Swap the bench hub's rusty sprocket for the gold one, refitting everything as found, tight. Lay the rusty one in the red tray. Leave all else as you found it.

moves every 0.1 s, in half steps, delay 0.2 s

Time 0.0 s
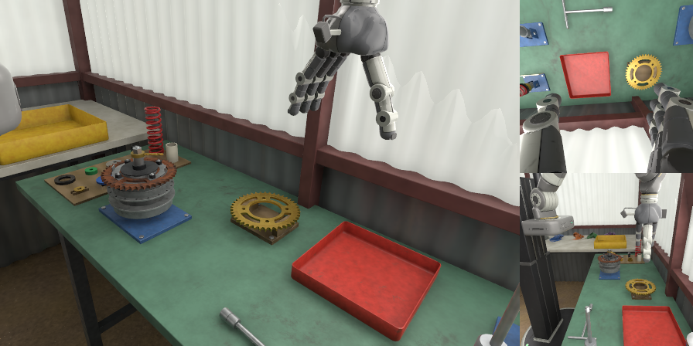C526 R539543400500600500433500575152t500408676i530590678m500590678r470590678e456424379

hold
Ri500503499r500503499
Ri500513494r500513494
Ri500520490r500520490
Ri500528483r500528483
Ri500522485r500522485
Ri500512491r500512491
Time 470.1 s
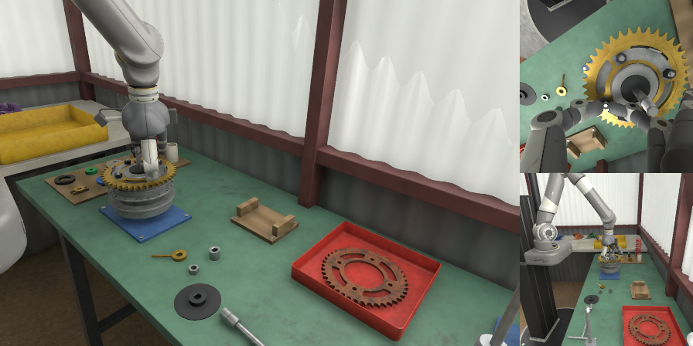C526 R440592430500600500472500596007t500483659i530624657m500513661r470619662e393451382

R503500499500606500500t500505498i500495504r500501500e470510520
R503500499500608500500i500495504m500494497r500501500
R503500499500608500500t500505498i500492506m500493497r500499500
R503502499501608498500t500506497i500492506m500492496r500497502e462514525
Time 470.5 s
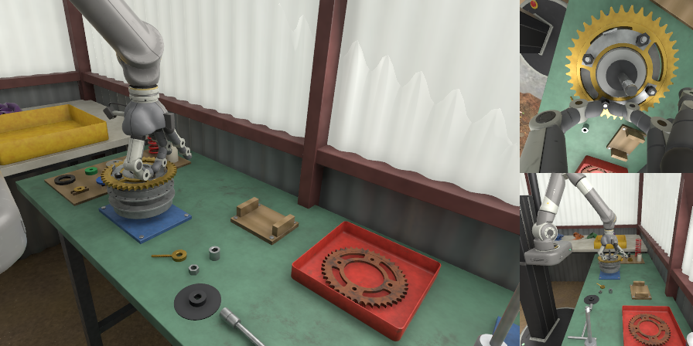C526 R440592430500600500539500592006t500483658i530620661m500513660r470618663e388452386

R501502498501608498500i500493505m500491496
R501502498500608500500i500494504m500491495r500501500
R501502498500606500500t500507496i500494504m500490494r500502499e450528538
R501502498500598500500i500494504m500489494r500501499
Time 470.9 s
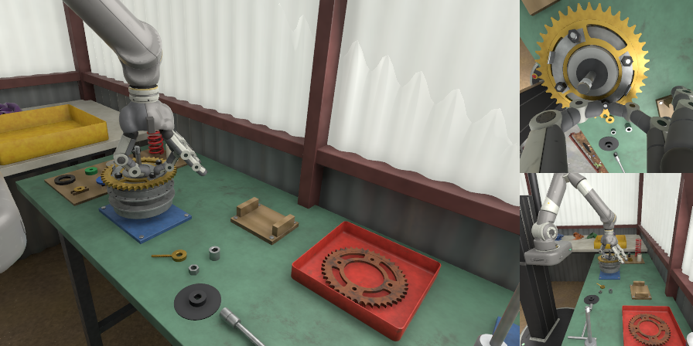C526 R441592430500600500595500532006t500483658i530612667m500513660r470611668e380455391

R501502498500560500500t500508496i500495503m500488494r500498501
R501500498500520500500t500508495i500496502m500487493r500497502
Rt500509495i500496502r500495503
R500502500i500495502m500486492r500494504
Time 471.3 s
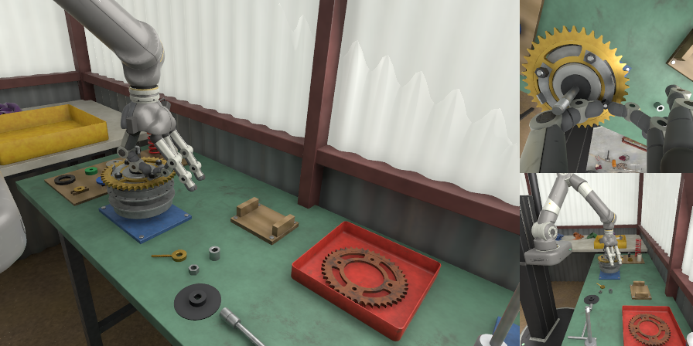C526 R441592429500600500597500474006t500483658i530605671m500513660r470611668e372460397

Rt500507496m500489494r500496502
Rt500502499i500501500m500496498r500501499
R500502500498498499500t500499500i500504498m500501500r500504497
R500502500498490499500t500498500m500502500
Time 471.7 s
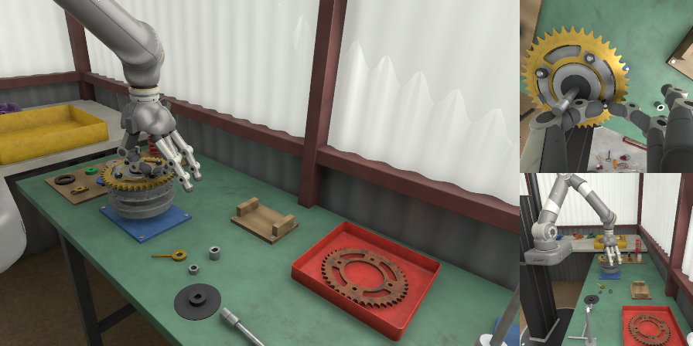C526 R441592429500600500597500474006t500483658i530600674m500513660r470606671e371460398

R500502500500478500500t500496500m500504500
R500500500502444501500
R500500500500408500500t500499500i500505497m500503500r500504498
R500500500500394500500i500512492r500509494e543476468
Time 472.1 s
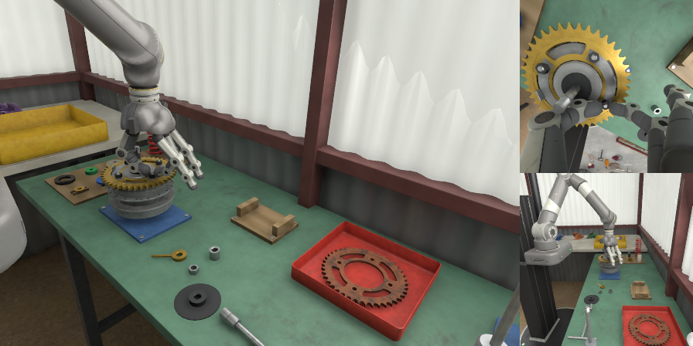C526 R441593429500600500599500488011t500481658i530604672m500515660r470610668e372460397

R499498502500392500500i500514491r500510492
R499498502500392500500i500513491r500507494
R500500500500392500500i500510492r500505496
R500500500500392500500r500506494
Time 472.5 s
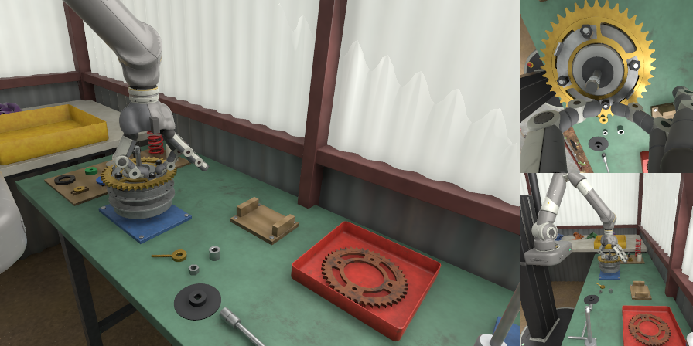C526 R441593430500600500583500556014t500480658i530614666m500517660r470618663e382454390

R497500501500394500500i500504497r500505496e526492485
R497500501498394499500i500502498r500504497
R497500501498400499500i500501499
R500500500499438502500
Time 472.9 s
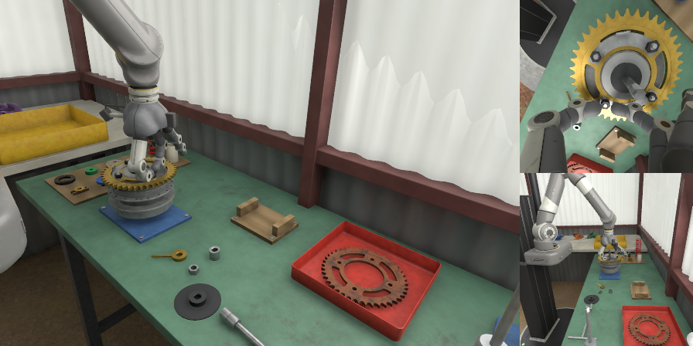C526 R441592430500600501514499599013t500480658i530623658m500517660r470622659e390451384

R501500498
hold
Rr500502498
Rt500505500m500496500
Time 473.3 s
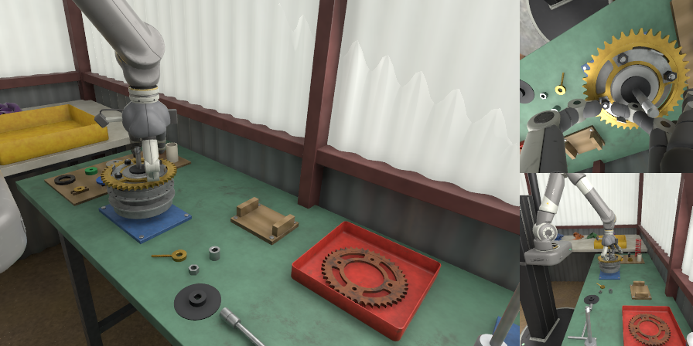C526 R440593430500600500466500594013t500480658i530624657m500517660r470623658e393450383

Rm500495500
R500498500500502500500t500505500m500495500r500502498
R500498500500508500500t500499499m500495500
R499500502500520500500t500501498m500497498r500502498
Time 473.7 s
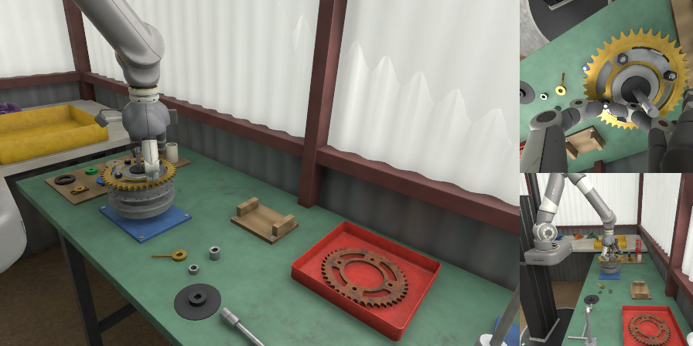C526 R440593430500600500467500594008t500483659i530624657m500514660r470623659e393450383

R500502500500556500500t500503497i500496504m500496497r500499500
R503502499500592500500t500505498i500494505m500495497r500498501e474508515
R503500499500606500500t500505498i500493506r500498502
R503500499501608498500t500505498i500494504m500493497r500499500
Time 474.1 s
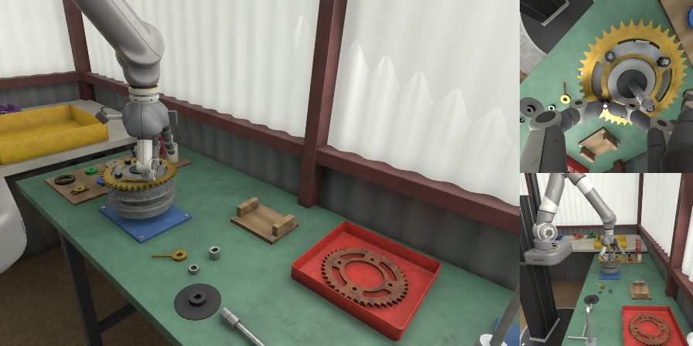C526 R440592430500600500489500599007t500482658i530624657m500513660r470621660e392451383

R503502499500608500500i500493505m500492496r500500499e466512525
R503502499500606500500t500506497i500493505r500499500
R501502498498608499500i500493505m500491495r500501499
R501502498500608500500t500507497i500493505m500490495r500502498e453522535
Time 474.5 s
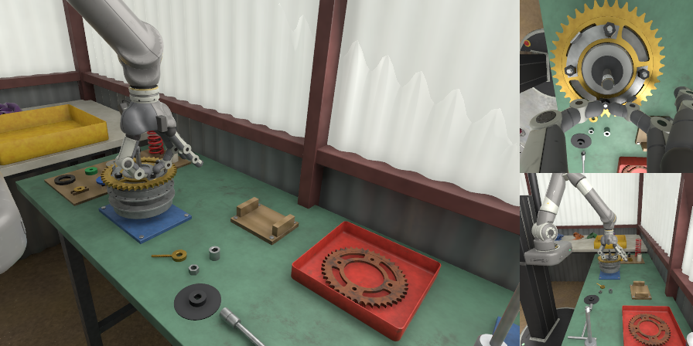C526 R441592430500600500573500568006t500483658i530614665m500513660r470613667e385453388

R501502498500606500500t500507496i500493504m500489494r500503498
R501502498498600499500t500508496m500488494r500502498
R501502498498562499500i500495502m500487493r500502498
R501502498501520498500i500495502r500499500
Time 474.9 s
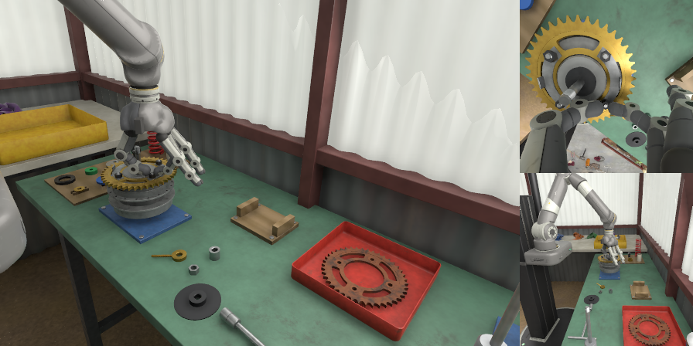C526 R441592430500600500600500492006t500483658i530606671m500513660r470610669e375458395

Rt500509495i500495503m500486492r500494504
Ri500495503r500492505
Rt500507496i500497502m500489494r500495503
Rt500502499i500501499m500496498r500502499
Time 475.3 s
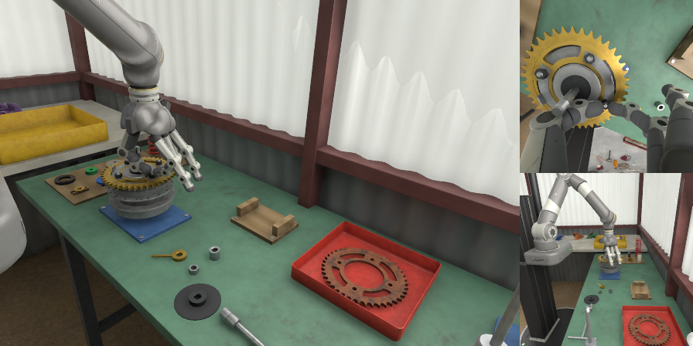C526 R441592429500600500597500474006t500483658i530600674m500513660r470608670e371460397

R501502498499496502500t500499500i500503498m500501500r500506496
R501502498499490502500t500498500m500502500
R500502500500478500500t500496500m500504500
R500500500500444500500t500497500
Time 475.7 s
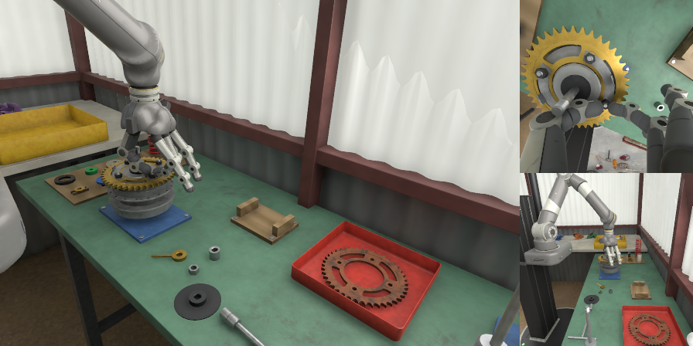C526 R441592429500600500597500476007t500483658i530600673m500513660r470608670e372460397

R500500500500408500500t500499500i500506497r500504497
R501498503500394500500i500513492r500509494e542476467
R499498502500392500500i500518489r500511492
R497500501500392500500i500516489r500509493
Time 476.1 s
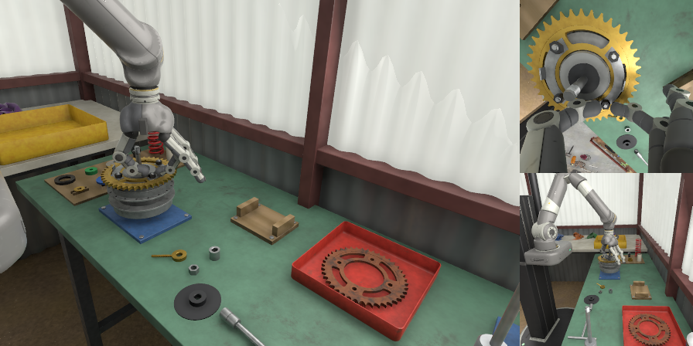C526 R441593429500600500596500527013t500480658i530604671m500517660r470612667e378456393

R500500500500392500500i500510492r500505495
R500500500500392500500i500505496r500504496e530488480
R497500501500394500500i500503497r500504496
R497500501500392500500i500503497r500503497
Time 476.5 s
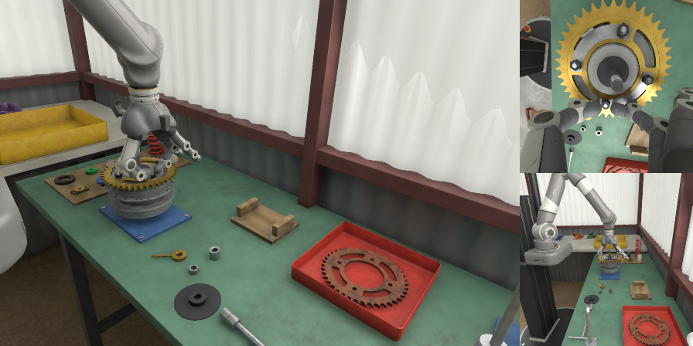C526 R441593430500600500553500585013t500480658i530620661m500516660r470621660e387452386

R500500500500400500500i500505496
R501500498500440500500i500503497
R500500500500482500500r500503497
Ri500505496r500503497
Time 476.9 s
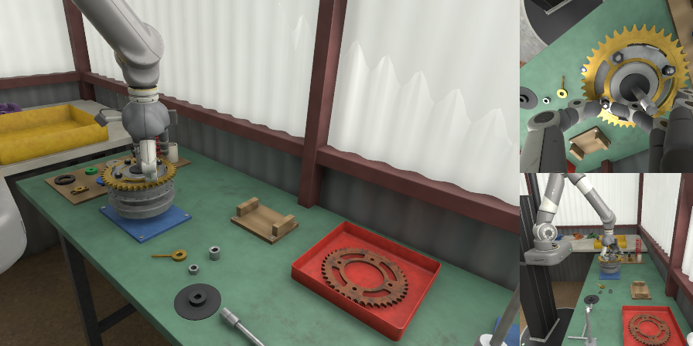C526 R440593430500600500470500595013t500480658i530620661m500517660r470619662e393451382

Ri500505496r500506494
Rt500505500i500506495m500496500
Rm500495500
R498498499500502500500t500505500m500495500
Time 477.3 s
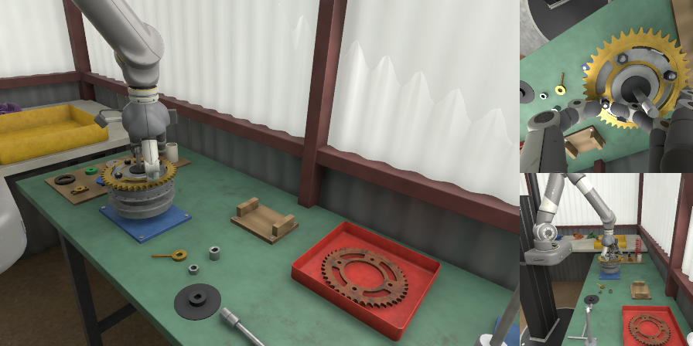C526 R440593430500600500467500594013t500480658i530622659m500516660r470618663e394450382

R499500502500508500500t500499499m500498500
R499502502500520500500t500503497i500499500m500495497r500505496
R500502500500556500500i500498502r500503498e483506515
R501500498500592500500t500504498i500497503r500501499
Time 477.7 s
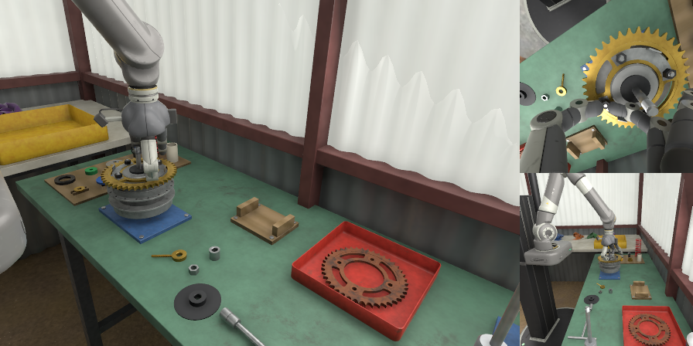C526 R440592430500600500472500596007t500482659i530624658m500513660r470619662e393450382

R500500500500606500500t500504498i500498501m500495497r500498501
R501500498500608500500t500505498i500497502m500494497r500497503e469512522
R501500498500608500500i500496503m500493497r500494505
R501500498500608500500t500506497i500492506m500492496r500492506
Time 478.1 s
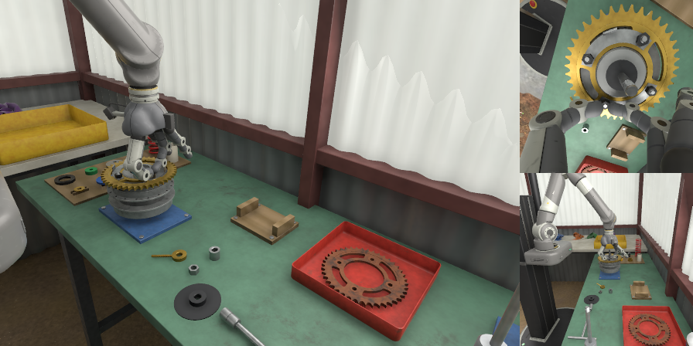C526 R441592430500600500539500592007t500483658i530619662m500513660r470619662e389452385

R501502498500606500500m500491495r500495504e460518529
R501502498500606500500t500506497i500494504m500490495r500497502
R501502498500608500500t500507496i500495503m500489494r500497502
R501502498500600500500i500495503e451530536
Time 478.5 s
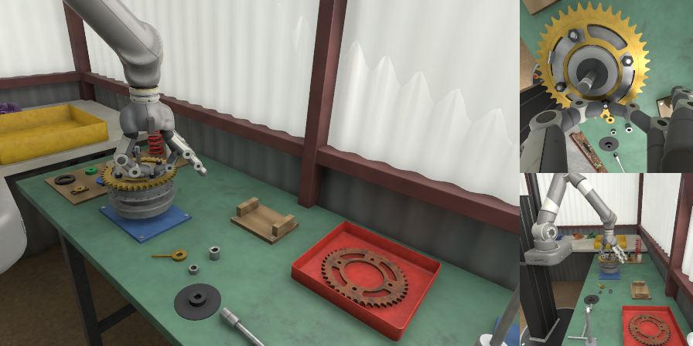C526 R441592430500600500595500533006t500483658i530612667m500513660r470613667e381455391

R501500498498560499500t500508496i500494503m500488494r500496502
R500500500499520497500i500494503m500487493r500496503
Rt500509495i500494503m500486492r500495503
R501502498500498500500i500494503m500485492r500494503
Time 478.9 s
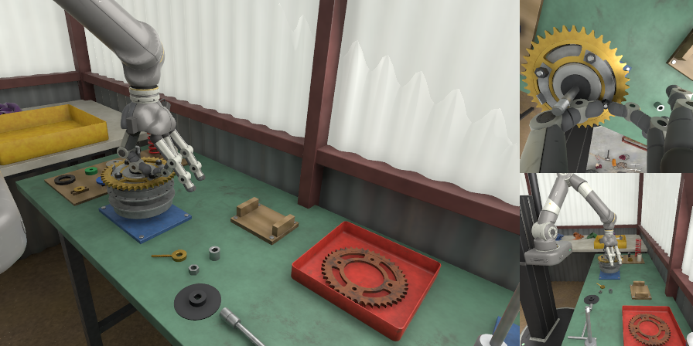C526 R441592429500600500597500474006t500483658i530605671m500513660r470609669e372460397

Ri500494503m500485491r500497502
Ri500495503r500496502
Rt500507496i500498501m500489494r500496502
Rt500502499i500501499m500496498r500498500
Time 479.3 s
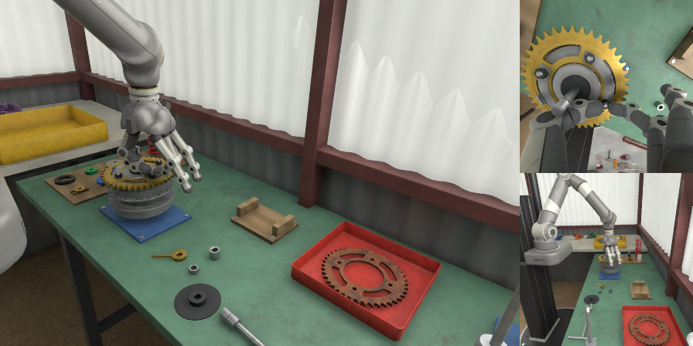C526 R441592429500600500597500474006t500483658i530598675m500513660r470604672e372460397

R500502500500496500500t500499500i500503498m500501500r500502499
R500502500500490500500t500498500m500502500
R500500500500480500500t500496500m500504500
R500500500500444500500
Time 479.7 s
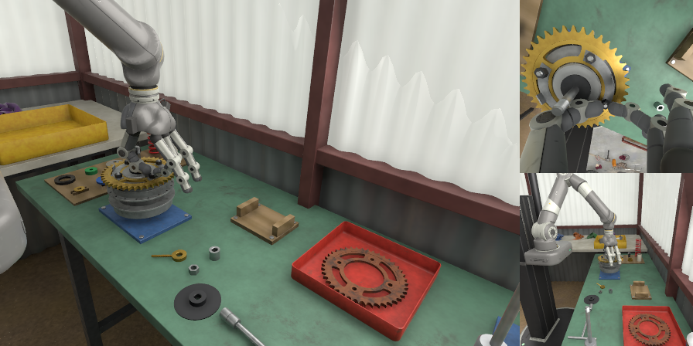C526 R441593429500600500597500476007t500483658i530598674m500513660r470602673e372460397

R500500500500408500500t500499500i500510495r500508495
R502500501500394500500i500514492r500514491
R500500500500392500500i500516490r500514490
R499498502500392500500i500514490r500511491e536484476
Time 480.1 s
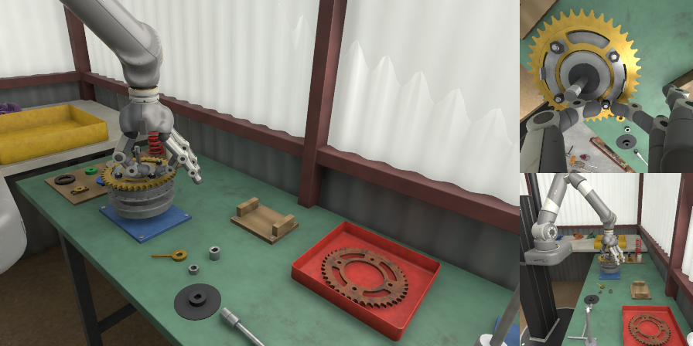C526 R441593430500600500596500527013t500480658i530604671m500517660r470607670e378456393

R499498502500392500500i500511492r500505496
R497500501500394500500i500508494r500508493
R498500499500394500500r500509492
R500500500500392500500r500505496
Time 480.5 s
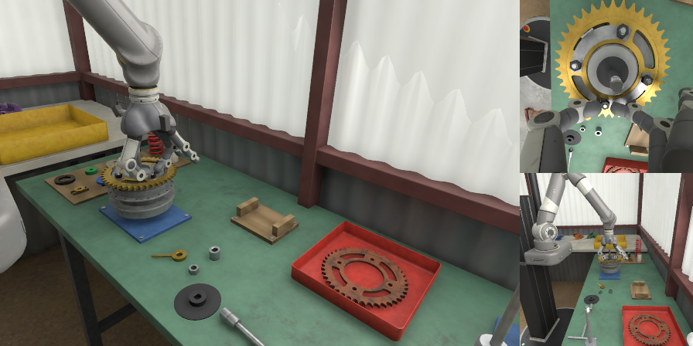C526 R440593430500600501544499590013t500480658i530622660m500517660r470617663e387452387

R498500499498400499500r500505496e519496491
R498500499498440499500i500500499r500504496
R500500500500480500500r500502498
Ri500501499r500502498
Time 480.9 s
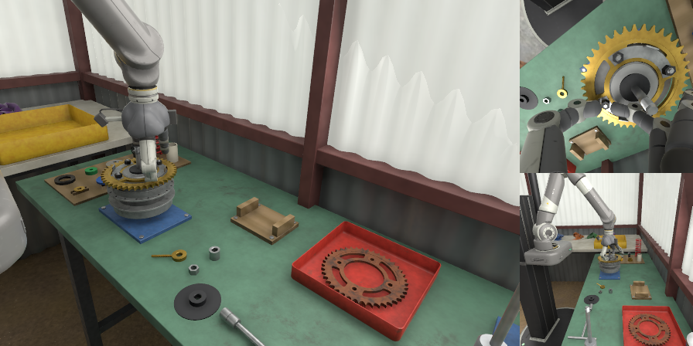C526 R440593430501600500470500595013t500480658i530624657m500517660r470623658e393450382

Ri500503497r500504496
Rt500505500m500496500r500503497
Rm500495500
R500500500499504502500t500505500m500495500
